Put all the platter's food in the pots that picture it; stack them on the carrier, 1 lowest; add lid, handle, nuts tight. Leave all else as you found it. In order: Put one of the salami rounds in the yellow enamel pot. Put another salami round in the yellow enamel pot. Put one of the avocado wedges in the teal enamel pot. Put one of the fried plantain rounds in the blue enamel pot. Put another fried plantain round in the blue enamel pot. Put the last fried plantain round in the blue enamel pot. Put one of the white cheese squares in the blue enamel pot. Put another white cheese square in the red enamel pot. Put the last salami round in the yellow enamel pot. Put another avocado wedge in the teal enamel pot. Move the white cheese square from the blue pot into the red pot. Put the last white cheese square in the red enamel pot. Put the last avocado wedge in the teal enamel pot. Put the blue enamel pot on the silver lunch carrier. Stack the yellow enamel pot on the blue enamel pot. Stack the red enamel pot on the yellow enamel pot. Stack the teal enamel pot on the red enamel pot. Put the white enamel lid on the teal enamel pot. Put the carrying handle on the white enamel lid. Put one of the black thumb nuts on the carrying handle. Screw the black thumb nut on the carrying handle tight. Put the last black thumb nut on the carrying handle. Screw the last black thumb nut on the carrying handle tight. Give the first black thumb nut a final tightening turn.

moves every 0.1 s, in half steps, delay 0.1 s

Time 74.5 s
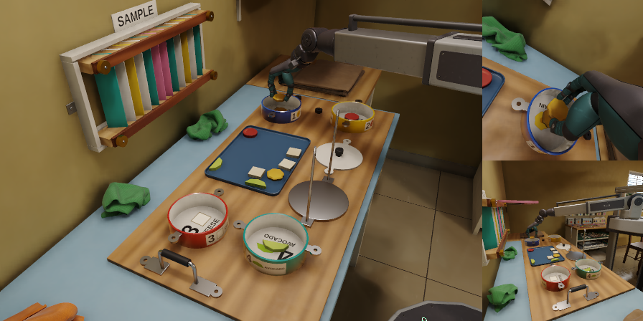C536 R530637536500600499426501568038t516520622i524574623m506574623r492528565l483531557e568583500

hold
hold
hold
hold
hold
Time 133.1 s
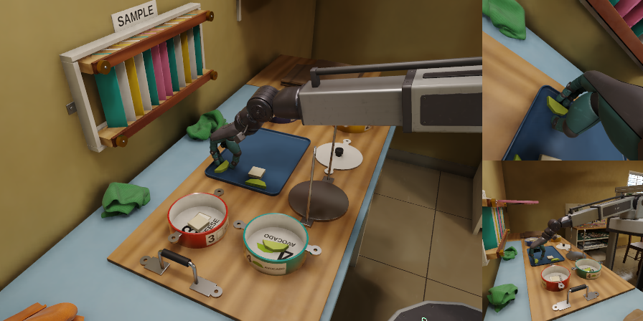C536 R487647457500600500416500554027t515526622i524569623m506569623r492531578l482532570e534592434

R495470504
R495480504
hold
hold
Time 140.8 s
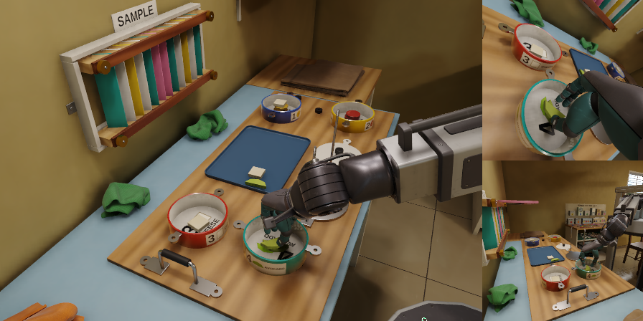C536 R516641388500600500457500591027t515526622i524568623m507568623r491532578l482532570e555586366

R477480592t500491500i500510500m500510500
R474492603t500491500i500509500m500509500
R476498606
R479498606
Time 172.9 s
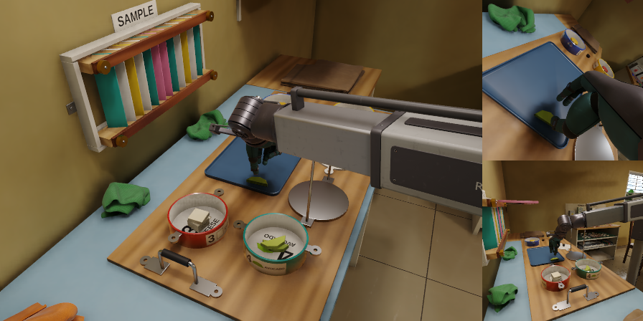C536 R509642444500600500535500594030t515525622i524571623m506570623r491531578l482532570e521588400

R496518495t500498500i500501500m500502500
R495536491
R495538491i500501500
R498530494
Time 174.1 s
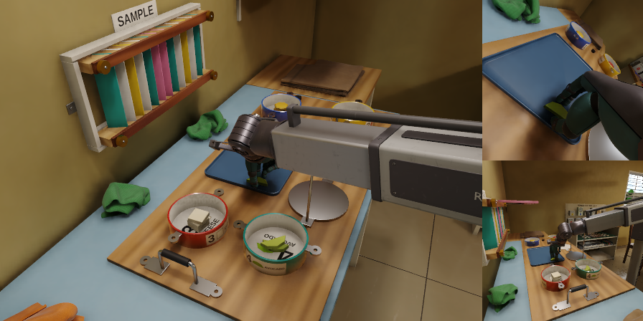C536 R509652442500600500535500594025t515527622i524565623m506568623r491531578l482532570e520596399

Rt500504500i500493499m500495500
Rt500504500i500495499m500495500
Rt500499500i500501500m500495500
Ri500501500m500495500
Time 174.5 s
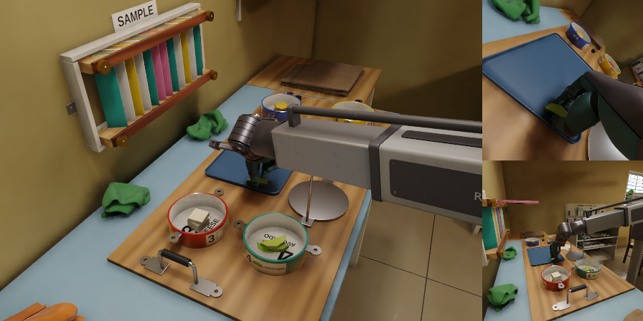C536 R509652442500600500535500594018t515529622i524561623m506562623r491531578l482532570e520596399

Ri500501500m500495500
Rt500506499m500499499
Rt500511498i499498500m500499499r501499496l501499497
Rl502499496
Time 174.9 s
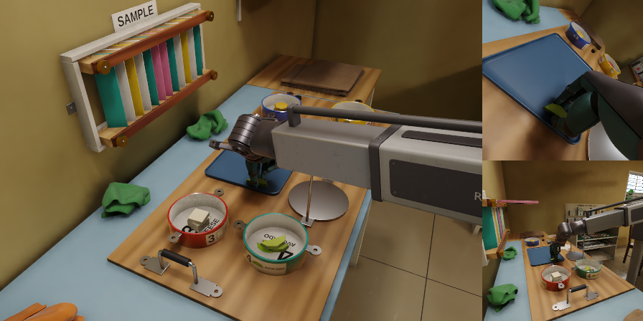C536 R509652442500600500535500594016t515530622i524562623m507561623r491531577l482532569e520596399

Rt500506498m499496498r500499496
Ri500496499r500499496l502499496
Rr500499496l501499496
Rr500499496
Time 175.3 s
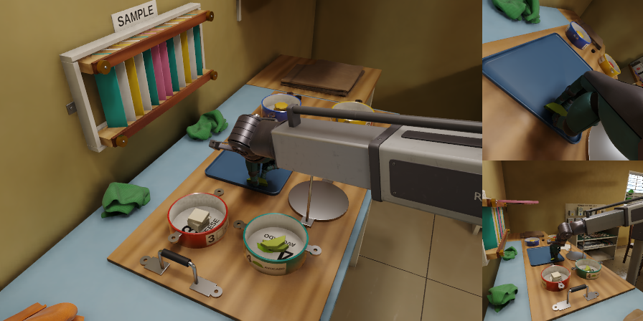C536 R509652442500600500535500593015t515531621i524561622m506561622r492530573l483530564e520596399

Rt500506499i499498500r500499496l501500498
R499498498r500499496l501501498
R496476493r500499496
R494454481t500507498i500497499l500501499
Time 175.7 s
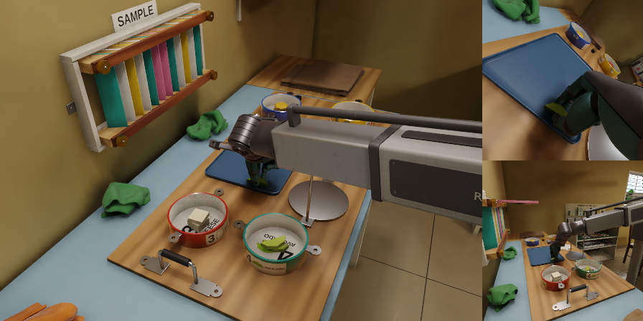C536 R509650442500600500535500594015t515531622i523561623m506561622r492529569l484531560e520594398

R489452451500504500500i500496499m500496499r500500497l500500499
R481460421500506500500
R475464405
R477466401499504498500
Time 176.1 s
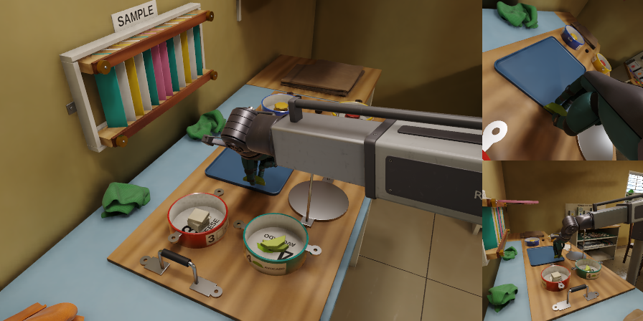C536 R505640427500600501538499593015t515531622i524561622m506561623r492529567l483531559e518586385

R484468400497506500500r500501498
R493472400498508501500
R508478400500506500500
R525484401499506498500
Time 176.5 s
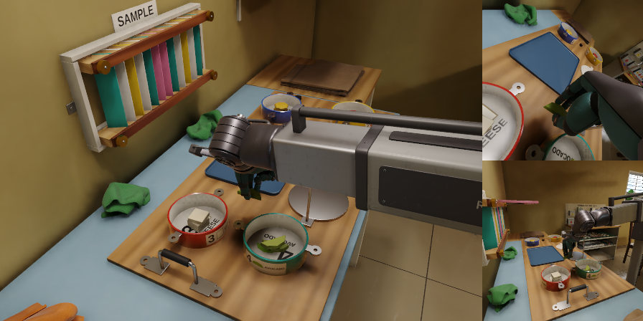C536 R505634406500600501542499591015t515531622i524561622m506561623r492529566l483531559e518581366

R545492405499506498500
R554500416497506500500
R546514437497506500500
R528526459
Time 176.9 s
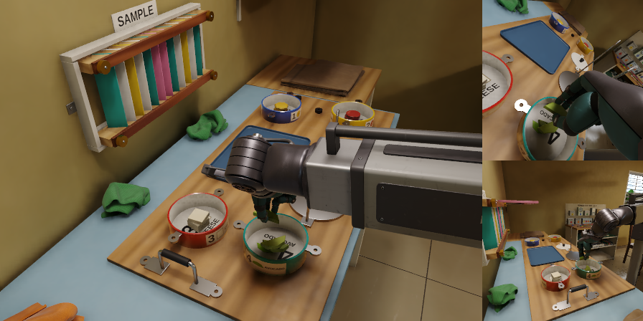C536 R515634388499600500546500589015t515531622i524561622m506561623r492529566l483531559e527580351

R513522481499502498500
hold
hold
hold
R500516500
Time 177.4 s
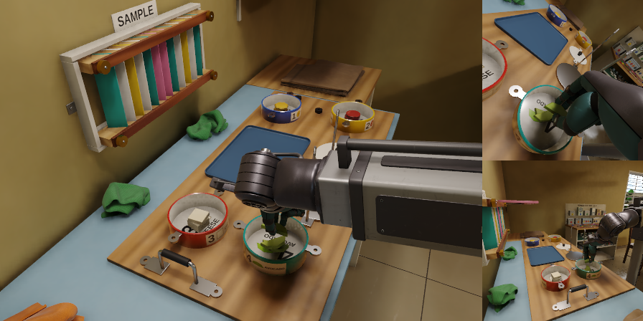C536 R516637385500600500547500588015t515531622i524561622m506561623r492529566l483531559e529582349

R500532500
R498534501
R498528501
R498522501
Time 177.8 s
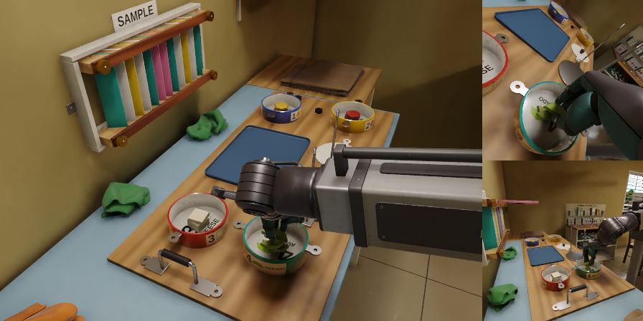C536 R516643386500600500547500588015t515531622i524561622m506561623r492529566l483531559e529587349

R498518501t499505499i500498500
R497510500t500502500i500499500m500499500r500500499
Rt500499500i500501500m500501500r500500501
Rr499500500
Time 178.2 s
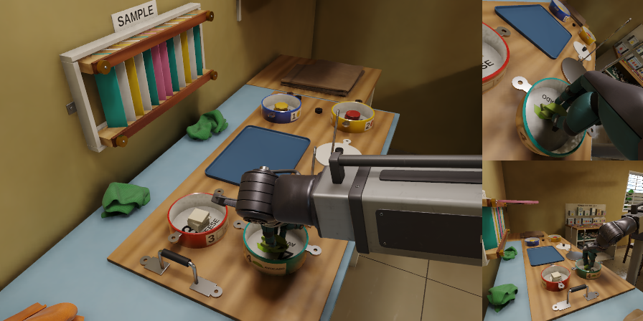C536 R516646386500600500547500588016t515530622i524561623m506561623r493529566l483531559e528589349

Rt500499500i500502500m500501500r500500499
Rm500501500r500500499
Rt500497500i500504500m500503500
Ri500502500
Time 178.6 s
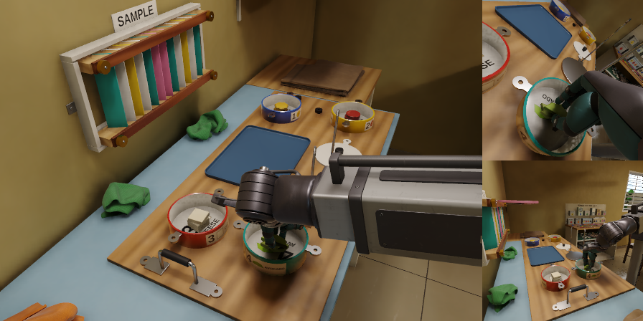C536 R516646385500600500547500588019t515529622i524563623m506563623r492529567l483531559e528589349

Rt500499500i500502500m500504500r500500503l500500502
Ri500502500r499500503l500500506
Rr499500503l500500505
Rr499500503l500500505
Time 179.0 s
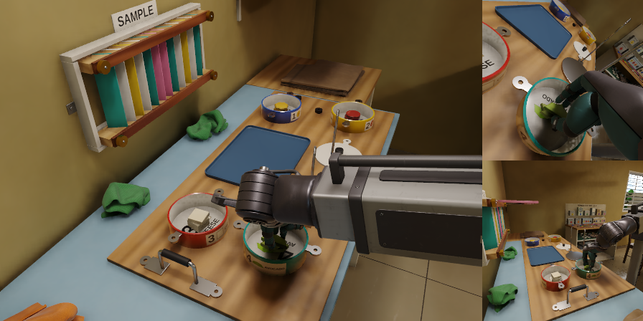C536 R516646385500600500547500588024t515527622i524566623m506567623r492529570l483531562e528589349

Ri500501500r500501503l500500505
Rr500501503
Rr500501503
Rr500501503l500501502
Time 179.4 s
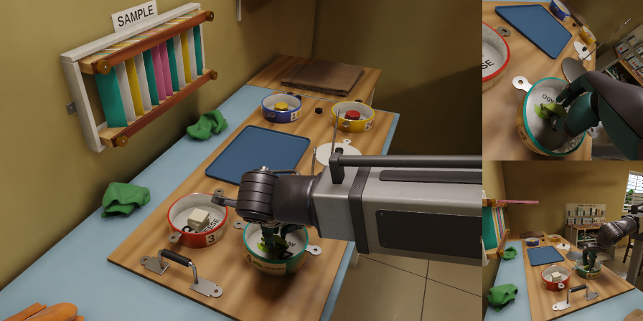C536 R516646385500600500547500588025t515527622i524567623m506567623r492530576l482530567e528589349

Rr500501503l500501502
R498498501
R500478503l500501502
R498458510500498500500l500501502
R493460538503492500500
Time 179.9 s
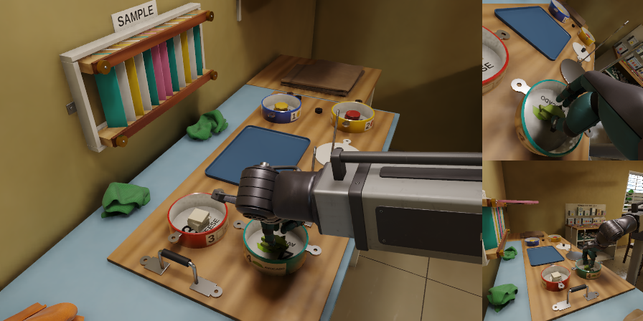C536 R516641386500600500546500589025t515527622i524567623m506567623r492531578l482532570e529586350

R489474570506486500500
R487486591507480499500
R485490598508478501500
R487490601508478501500
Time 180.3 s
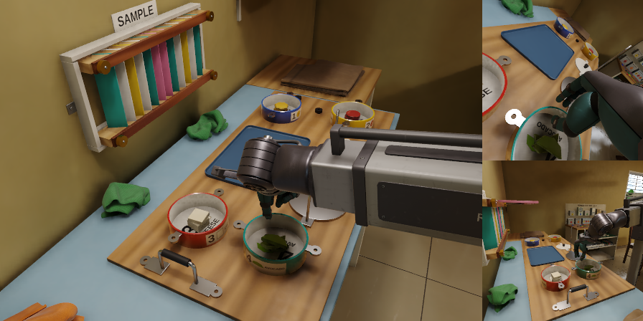C536 R514637404500600504534497594025t515527622i524567623m506567623r492531578l482532570e529583362

R493490602508478501500
R500490603510478502500
R510490603510478502500
R521490601511476501500
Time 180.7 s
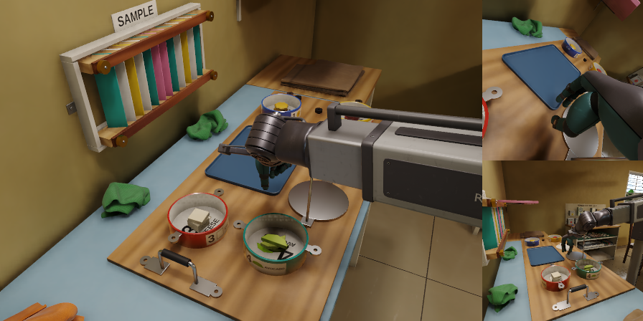C536 R514635426498600509518492598025t515527622i524567623m506567623r492531578l482532570e532583378

R532490597511476501500
R542490594508478501500
R546490587508480501500
R543492571508482501500
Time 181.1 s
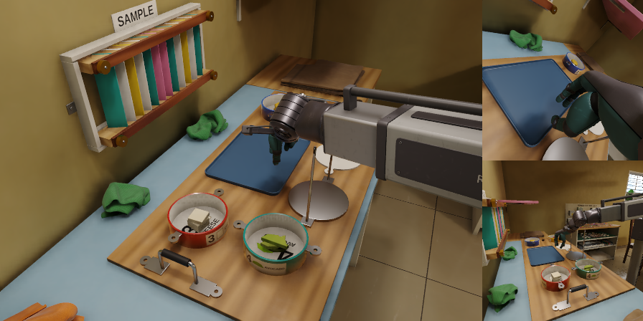C536 R522632447496599514502486599025t515527622i524567623m506567623r492531578l482532570e544583393

R536494554507486502500
R519498528
R505500509503498500500
hold
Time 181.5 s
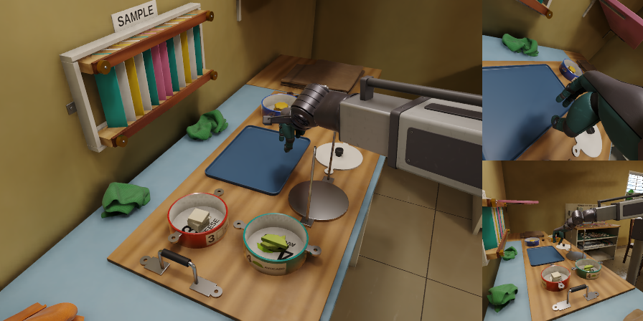C536 R527631454494598517496483598025t515527622i524567623m506567623r492531578l482532570e550583399

hold
R497500500
hold
hold
R496500498
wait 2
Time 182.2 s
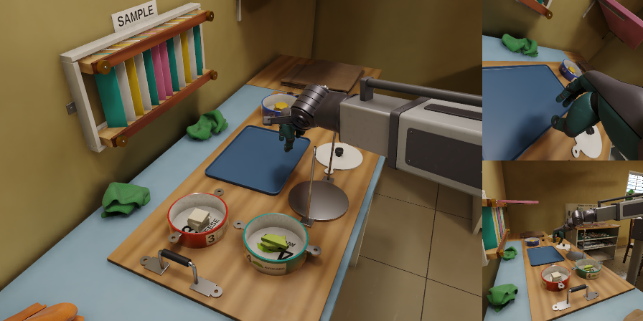C536 R527631454494598517496483598025t515527622i524567623m506567623r492531578l482532570e550583399

hold
Rt500499500i500502500
Rt500492502i500511501m500506501r499501503l500501501
Rt500479502i499524499m500518502r498507523l499505514
Rt501471500i498530496m499528501r495534541l494523531
Rt501472498i497524495m498529499r496567535l491548531
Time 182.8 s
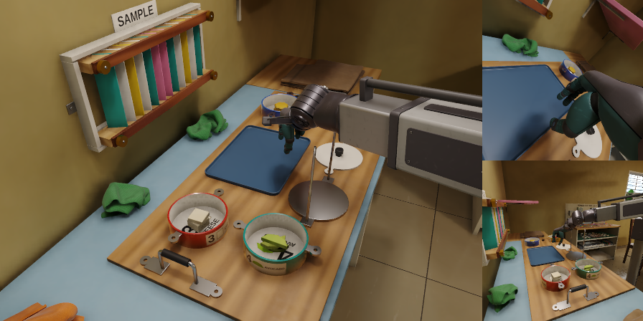C536 R527631454494598517496483598054t515513624i523585623m506580625r490535594l481535580e550583399

Rm498520497r498564516l491561513
Ri499505498m499510498r501539500
Rr501514497l500520494
Rr500504499l500508496
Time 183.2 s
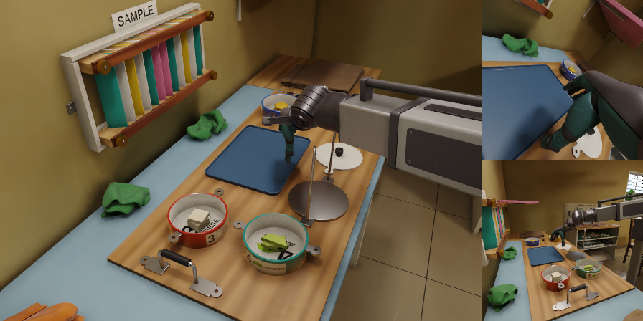C536 R527631454494598517496483598093t515491622i521603619m504604623r488603620l471596601e550583399

R500498516502496499500t500503500i500497501m500496500r500497500l501497502
R506492543503490500500t500507500i500494502m500492500r500493500l500494503
R511488570506484500500t500509500i500491503m500490500r500490500l500492504
R512486590506480500500t499510500i500490503m500489500r500490499l500493503
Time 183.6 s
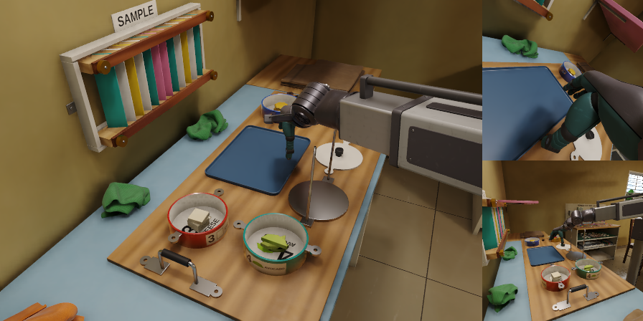C536 R528630460493598518491481598088t516496622i521599620m504599623r488599620l472594602e552583406

R513486600508478501500t499510500i500490502m500489500r500490500l500492503
R515490603508478501500t500511500i500489501m500489500r500490500l501491503
R517496605508478501500t500510500i500489501m500489500r500489500l501491502
R515500603508478501500t500508500i500489500m500489500r500489500l500490502
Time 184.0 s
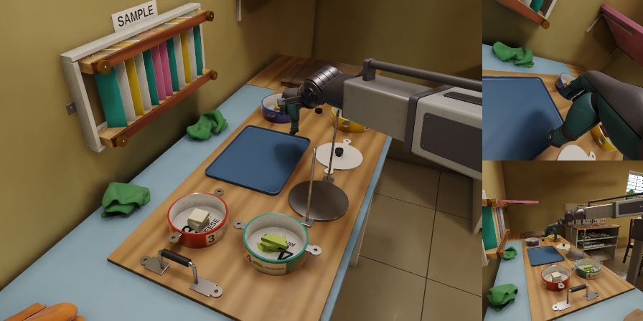C536 R531628482490597522475477594062t515508622i521585623m504585623r488586620l472584606e559583427

R514508602510478502500t500506500i500489500m500489500r500489500l500490502
R516516600510478502500t500506500i500492500m500489500r500490500l500492501
R516528600508476501500t500507500i500495500m500495500r500495500l500494500
R516538598510476499500t500508500i500494500m500496500r500495500l500497500
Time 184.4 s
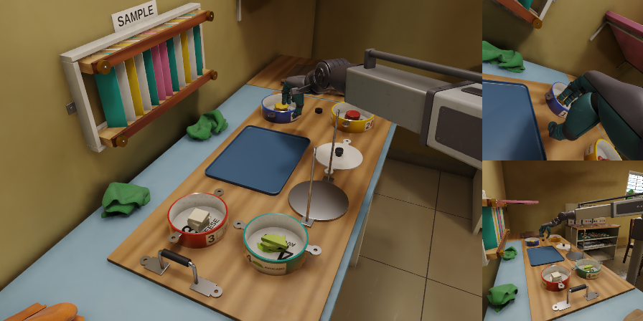C536 R535630505485596525460471587040t515517622i521573623m504571623r488572620l472572608e566588449

R513540585508480501500t500508500
R508538564507484502500t500501499i500496500m500497500
R504528541506488500500t500505498i500495499m500497499
R502512517t500503500i501500500m500499500
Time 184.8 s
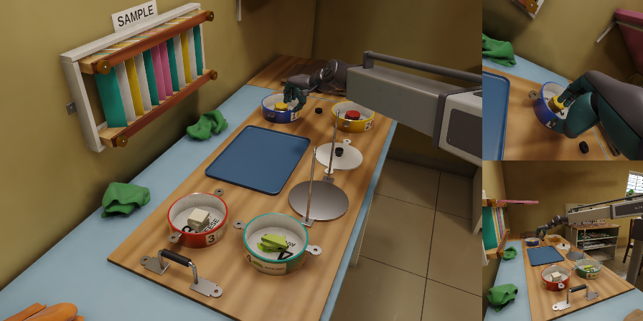C536 R537639522481594528448466579029t515524622i521567623m504568623r488569620l472570608e572597465

Rt500504500i500499500
Rt500506499i500498500m500499500
Rt499500500i500501500m500501500
Rt500499501
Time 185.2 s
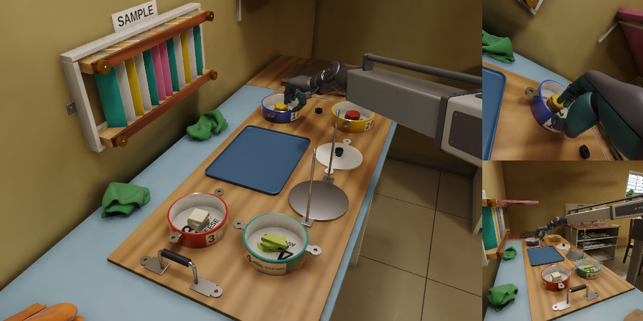C536 R538639523481594528447466578023t515528621i521565623m504567623r488569620l472570608e572597465

Ri500503500
R497498497
hold
hold
R499498498
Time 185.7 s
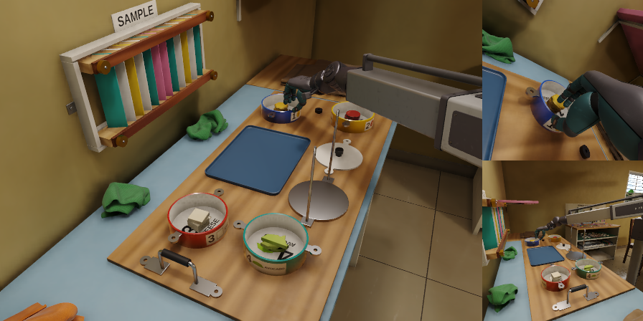C536 R538639523481594528447466578026t515527622i521568623m504568623r488569620l472570608e572597465

hold
R499500498
R499510498
R500522497
R500532497
R499538498
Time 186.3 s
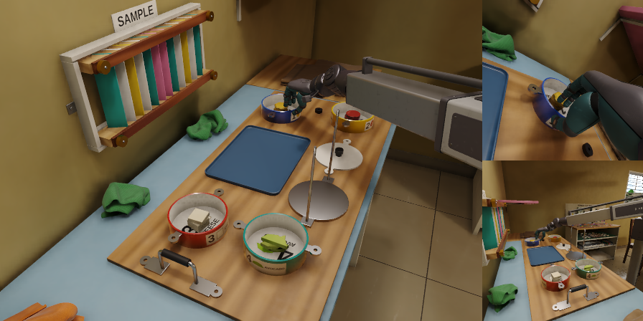C536 R538644522481594528447466578026t515527622i521568623m504568623r488569620l472570608e572601465

R497534500
R497524497
R497514497
hold
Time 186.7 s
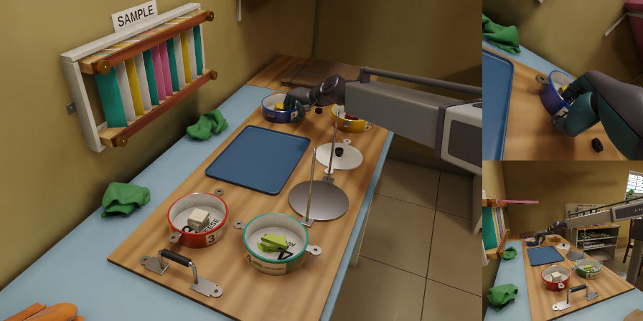C536 R538650522481594528447466578026t515527622i521568623m504568623r488569620l472570608e572606465

R499498498
Rt500503500i500499500m500498500r500497500l500498500
Rt500506500i500496500m500495500r500494500l500495500
Rt500506500i500496500r500494500l500499500
Rt500506500i500495500m500495500r500494500
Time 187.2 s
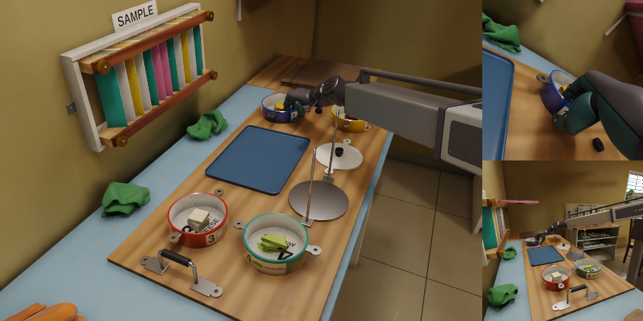C536 R538650522481594528447466578017t515532622i521565623m504564623r488564620l473569608e572606465

Rt500505499i500495499m500495500r500494500l500501500
Rt500504499i500495499m500495500r500494500
Rt500504500i500501500m500495500r500494500
Rm500495500r500494500
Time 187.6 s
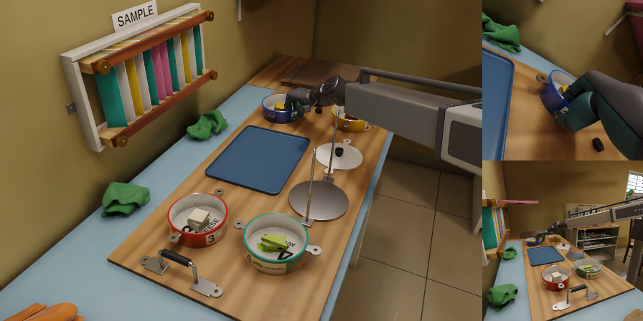C536 R538650523481594528447466578007t515537622i521561622m504558623r488557620l473570608e572606465

Rt500498500m500495500r500499499
Ri500502500m500495500
Rt500505498i500499500m500500499r500498499
Rt501513496i500495499m500499498r500497499
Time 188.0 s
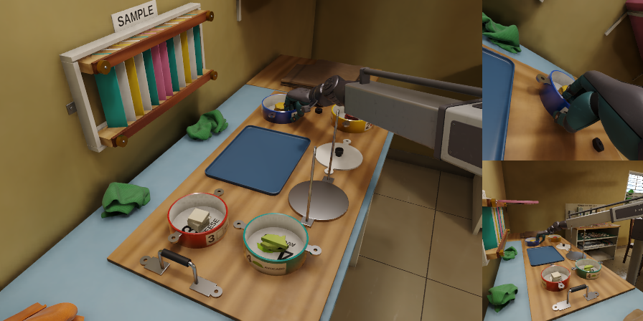C536 R538650522481594528447466578008t515536622i521564623m504553623r488557620l473570608e572606465

Rt502517494i499492498m500498498
Rt501513495i500495499r500496499
Rt501513494i500496499m500496498r501495498
Rt501515494i500495499
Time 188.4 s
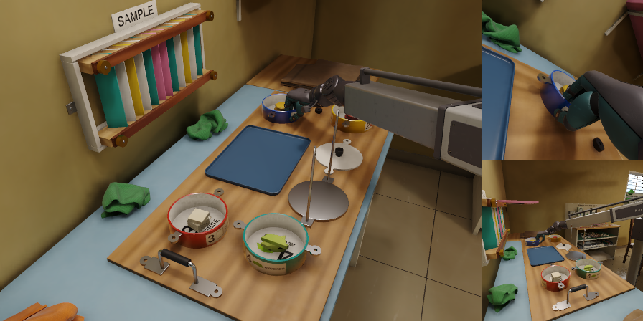C536 R538650522481594528447466578002t515540621i521561622m504554622r487556620l472570608e572606465

Rt501516493m500495498l500499500
hold
Rt501510496i500497499m501497499r500497499
Rm501498499r500498499
